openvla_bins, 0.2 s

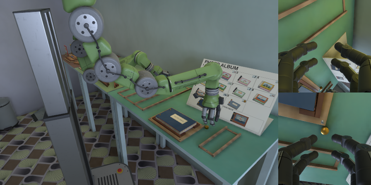R 357 139 908, 13 91 39, 63 -38 68, 26, tips 18 -21 147, 18 21 146, -18 21 146, -18 -21 146. L 181 -59 1194, 72 59 37, 68 -71 -17, 32, tips 18 26 146, 18 -22 146, -18 -22 146, -18 22 146. Base. Camera 611, -5 -89 -46

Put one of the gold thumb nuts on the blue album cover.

130 140 135 128 128 128 54 128 128 128 128 128 128 128 128 128 128 128 128 128 128 128 128 128 128 62 128 128 128 128 128 128 128 128 128 128 128 128 128 128 128
